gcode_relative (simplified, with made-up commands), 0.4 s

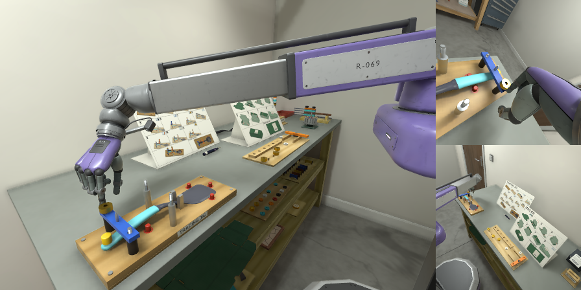R 707 400 89, 1 0 -100, -29 96 0, 16, tips 15 23 122, 14 73 123, 7 36 86, -8 31 78, -18 32 70. Base. Camera 282 664 358, 43 -84 -32, -89 -46 -1

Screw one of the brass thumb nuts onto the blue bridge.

G91 G1 X1.9 Y0.5 Z0.9 A0.0 B0.0 C-0.1 S12.6
M100 (index) -0.6 4.1 0.4
